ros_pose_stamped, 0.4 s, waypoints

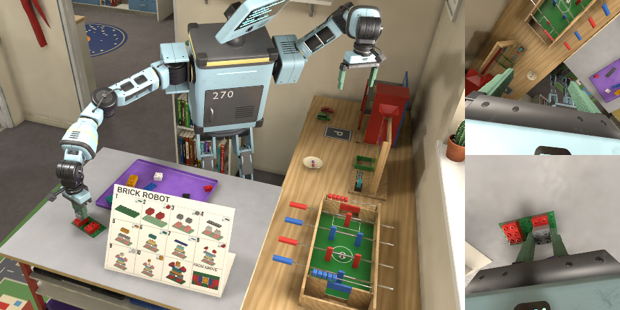R 435 -682 49, 0 1 -100, -75 -66 0, 30. L 473 353 512, 0 0 -100, 0 -100 0, 110. Base. Camera 1686 -426 1175, -78 21 -59, 24 97 3
right_pose: {position: {x: 0.4354, y: -0.6820, z: 0.0490}, orientation: {x: -0.910, y: 0.414, z: 0.001, w: 0.003}}
right_gripper: {position: 0.0303}
left_pose: {position: {x: 0.4735, y: 0.3535, z: 0.5117}, orientation: {x: 1.000, y: 0.000, z: 0.000, w: 0.000}}
left_gripper: {position: 0.1100}
base: {forward: 0.0000, left: 0.0000, turn_left: 0.000}

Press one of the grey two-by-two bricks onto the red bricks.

right_pose: {position: {x: 0.4354, y: -0.6820, z: 0.0470}, orientation: {x: -0.910, y: 0.414, z: 0.001, w: 0.003}}
right_gripper: {position: 0.0002}
left_pose: {position: {x: 0.4737, y: 0.3542, z: 0.5115}, orientation: {x: 1.000, y: 0.000, z: 0.001, w: 0.001}}
base: {forward: 0.0001, left: 0.0003, turn_left: 0.000}
